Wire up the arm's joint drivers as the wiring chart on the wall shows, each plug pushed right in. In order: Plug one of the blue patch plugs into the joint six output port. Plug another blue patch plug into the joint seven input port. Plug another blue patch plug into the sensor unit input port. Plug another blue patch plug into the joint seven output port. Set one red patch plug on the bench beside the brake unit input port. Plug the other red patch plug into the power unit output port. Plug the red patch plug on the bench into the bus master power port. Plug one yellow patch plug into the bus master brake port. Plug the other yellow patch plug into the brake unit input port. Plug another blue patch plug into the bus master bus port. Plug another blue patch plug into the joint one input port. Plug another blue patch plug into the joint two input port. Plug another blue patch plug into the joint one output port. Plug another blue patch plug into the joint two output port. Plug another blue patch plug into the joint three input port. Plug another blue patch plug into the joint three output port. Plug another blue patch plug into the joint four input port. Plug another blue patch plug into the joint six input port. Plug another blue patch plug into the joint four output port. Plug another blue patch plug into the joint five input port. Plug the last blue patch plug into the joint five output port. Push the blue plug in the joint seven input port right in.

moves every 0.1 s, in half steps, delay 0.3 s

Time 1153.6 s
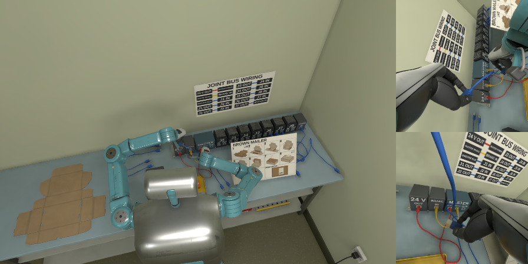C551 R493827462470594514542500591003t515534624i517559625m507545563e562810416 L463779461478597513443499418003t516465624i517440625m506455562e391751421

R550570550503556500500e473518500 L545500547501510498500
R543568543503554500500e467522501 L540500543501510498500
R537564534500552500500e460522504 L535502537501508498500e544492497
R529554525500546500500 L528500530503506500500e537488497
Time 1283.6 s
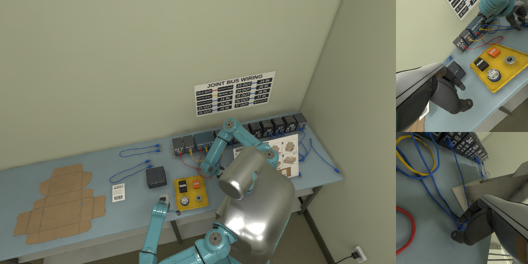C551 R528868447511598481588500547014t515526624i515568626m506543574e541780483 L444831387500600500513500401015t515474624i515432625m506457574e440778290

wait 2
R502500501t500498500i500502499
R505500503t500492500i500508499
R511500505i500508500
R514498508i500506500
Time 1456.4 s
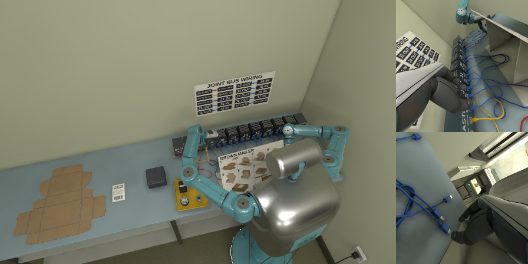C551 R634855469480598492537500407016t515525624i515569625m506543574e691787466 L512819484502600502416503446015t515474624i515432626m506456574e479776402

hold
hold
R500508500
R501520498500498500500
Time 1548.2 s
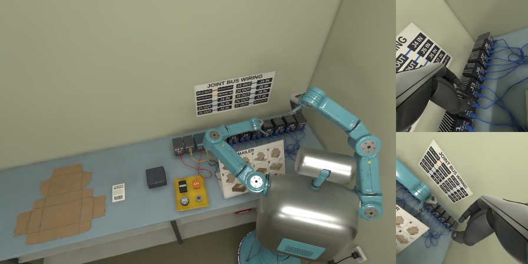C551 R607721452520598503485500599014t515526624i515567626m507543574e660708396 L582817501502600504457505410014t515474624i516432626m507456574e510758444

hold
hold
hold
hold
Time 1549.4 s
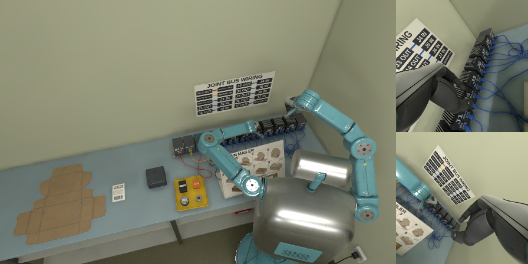C551 R603721450519598503483500599014t515526624i515567626m507543574e654708394 L577817498501600504459504409014t515474624i516432626m507456574e503758439

R504506501500500507500 L498452454474464506500
R504508501498500506500 L498446444469458505500
R506508499499500509500 L494448442468454504500
R504508501499500509500 L492454443470454504500e515460496
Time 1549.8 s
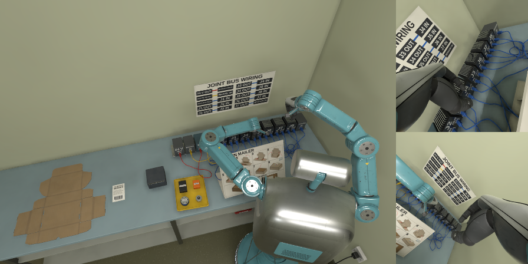C551 R603722450516599503483500599014t515526624i515567626m507543574e656708394 L577811491498600492475492404014t515474624i516432626m507456574e505754439

R504506501498500506500 L490466449477458501500
R503506500498500506500 L490478456484464498500
L490490469490474497500
R502502501 L494498481496482499500
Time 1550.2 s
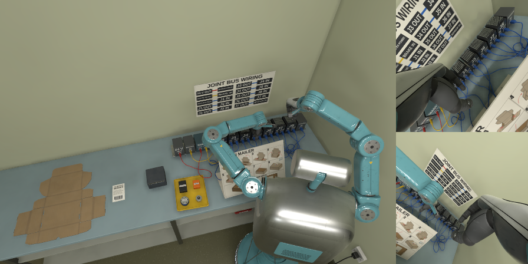C551 R604724450510599502483500599014t515526624i515567626m506543574e661708396 L576800478502596471507471405014t515474624i516432626m507456574e508746439

L497500490
L498500496499498502500
hold
hold
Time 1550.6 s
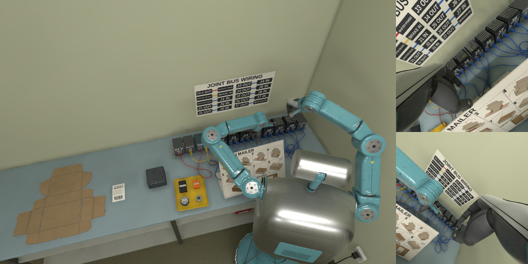C551 R604724450508600501483500599014t515526624i515567626m507543574e663708396 L574798472509594467524465409014t515474624i516432626m507456574e507744438

R500500500500496503500 L505504511500506500500
R500500500500490503500 L511508520500512500500
R502500501499482504500 L517514534500520500500
R502500501499476504500e525502506 L523520548500530500500
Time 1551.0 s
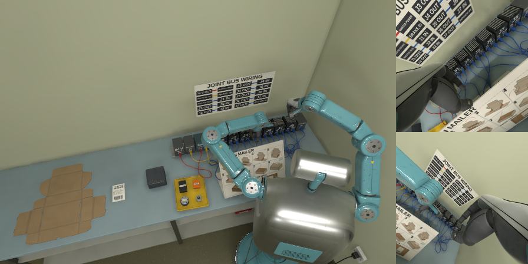C551 R604724450508600501483500599014t515526624i515567626m507543574e664708396 L574798472509594466524465409014t515474624i516432626m507456574e507744438

R500500500497468505500 L529526562500540500500
R500500500497464505500 L535528569501544498500
R502500501497466508500 L533526565501540498500
R502500501498472506500 L525524555500534500500
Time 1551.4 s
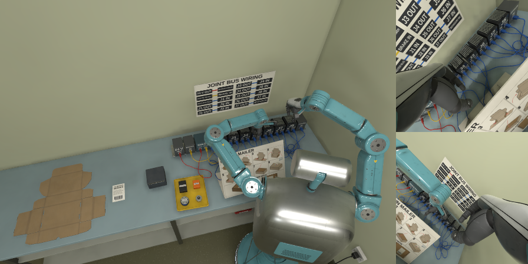C551 R604724450505600502469499595014t515526624i515567626m507543574e668709398 L578802480502594465507465407014t515474624i516432626m507456574e511745441

R501500498498480503500 L518516540502526501500e528504515
R500500500499488502500 L512510525503516500500
R500500500499494502500 L506504512501508498500
Re502496497
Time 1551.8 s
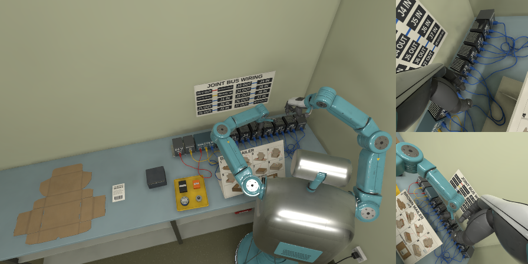C551 R604724450500600501448500585014t515526624i515567626m507543574e673712402 L584807493492593465480464409014t515474624i516432626m507456574e520750448

hold
hold
B501500499
B506503489
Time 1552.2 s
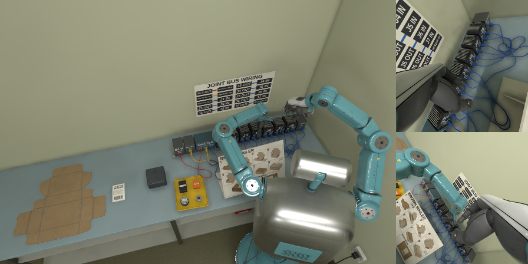C551 R605724450500600500444500583014t515526624i515567626m507543574e674713402 L585808496491593466475465410014t515474624i516432626m507456574e522750449

B515507472
B523511458
B525512455
B521510463
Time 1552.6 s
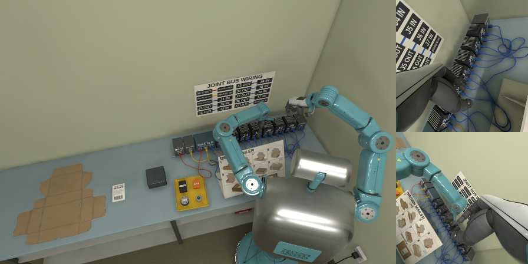C551 R606724451500600500446500584014t515526624i515567626m507543574e675713402 L588808497490594466473465410014t515474624i516432626m507456574e523750451

B511505480
hold
hold
hold
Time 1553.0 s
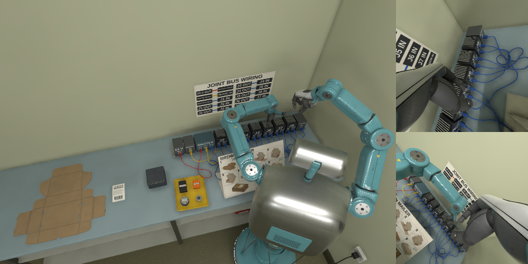C551 R617725464499600500457500590014t515526624i515567626m507543574e678713404 L604808511486593467463464414014t515474624i516432626m507456574e534750472

hold
hold
hold
hold
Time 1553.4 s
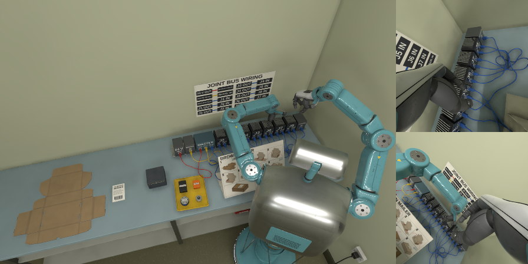C551 R616724462500600500457500590014t515526624i515567626m507543574e679713404 L604808510486594468463465414014t515474624i516432626m507456574e535750473

hold
hold
L507510505503506500500
L516520509507514500500
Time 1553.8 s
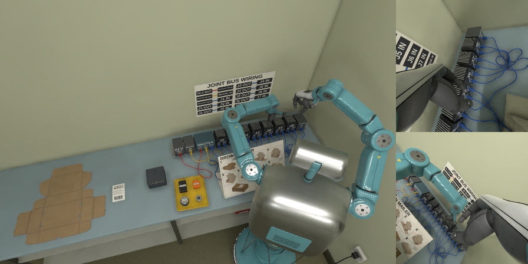C551 R616724462500600500457500590014t515526624i515567626m507543574e679713404 L604808510486594468463465414014t515474624i516432626m507456574e535750473

L528536515512524501500
L539552521514534500500
L549566527518544498500
L557576530522552496500
